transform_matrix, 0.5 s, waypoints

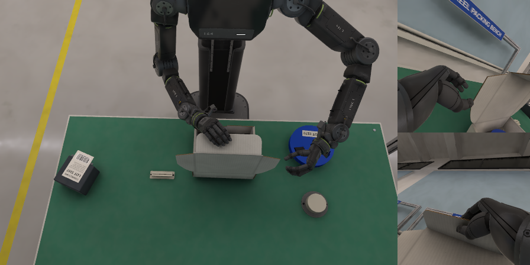R 507 14 290, 70 70 -14, 18 3 98, 0, tips 13 33 104, 17 46 105, 4 44 105, -11 43 102, -24 41 92. L 550 232 197, 9 -94 -34, -98 -3 -18, 24, tips 13 -21 104, 18 -58 105, 3 -58 105, -10 -58 102, -23 -60 92. Base. Camera 891 -55 1194, -41 -3 -91, -4 100 -1
right matrix: -0.695 0.177 0.697 0.507 0.711 0.025 0.703 0.014 0.107 0.984 -0.144 0.290; gripper: 0.000; thumb: 0.013 0.033 0.104; index: 0.017 0.046 0.105; middle: 0.004 0.044 0.105; ring: -0.011 0.043 0.102; little: -0.024 0.041 0.092
left matrix: -0.155 -0.983 0.095 0.550 -0.352 -0.035 -0.935 0.232 0.923 -0.179 -0.340 0.197; gripper: 0.024; thumb: 0.013 -0.021 0.104; index: 0.018 -0.058 0.105; middle: 0.003 -0.058 0.105; ring: -0.010 -0.058 0.102; little: -0.023 -0.060 0.092
base: 0.000 0.000 0.000

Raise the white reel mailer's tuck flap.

right matrix: -0.710 0.105 0.697 0.502 0.701 0.002 0.714 0.014 0.073 0.995 -0.075 0.269; gripper: 0.014; thumb: 0.013 0.024 0.104; index: 0.017 0.056 0.105; middle: 0.004 0.055 0.104; ring: -0.011 0.055 0.101; little: -0.024 0.056 0.091
left matrix: -0.155 -0.983 0.095 0.550 -0.352 -0.035 -0.936 0.232 0.923 -0.178 -0.340 0.196; index: 0.018 -0.057 0.105; middle: 0.003 -0.059 0.105; ring: -0.010 -0.059 0.102; little: -0.023 -0.059 0.092
